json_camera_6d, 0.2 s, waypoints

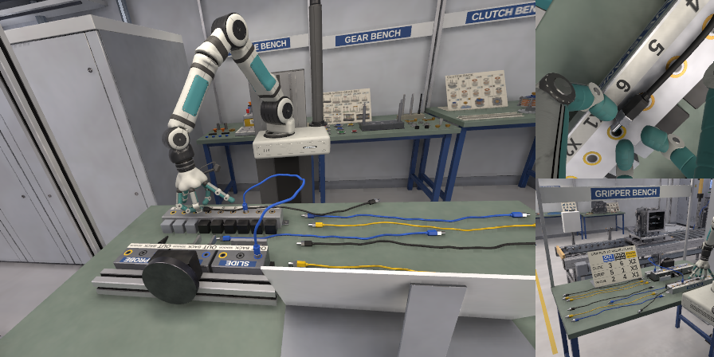R -232 105 850, 22 91 36, -39 42 -82, 32, tips 0 -25 132, 112 -36 130, 14 19 132, -14 20 133, -109 -35 132. Base. Camera 473, -11 -91 -41
{"arm": {"position": [-0.232, 0.105, 0.850], "rotation": [0.893, -0.042, -0.448, -0.392, 0.416, -0.821], "gripper": 0.032, "thumb": [0.000, -0.025, 0.132], "index": [0.112, -0.036, 0.130], "middle": [0.014, 0.019, 0.132], "ring": [-0.014, 0.020, 0.133], "little": [-0.109, -0.035, 0.132]}, "base": [0.000, 0.000, 0.000]}

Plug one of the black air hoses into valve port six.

{"arm": {"position": [-0.232, 0.101, 0.847], "rotation": [0.893, -0.042, -0.448, -0.392, 0.416, -0.821], "gripper": 0.032, "thumb": [0.000, -0.025, 0.132], "index": [0.112, -0.036, 0.130], "middle": [0.014, 0.019, 0.133], "ring": [-0.014, 0.019, 0.133], "little": [-0.112, -0.036, 0.129]}, "base": [0.000, 0.000, 0.000]}
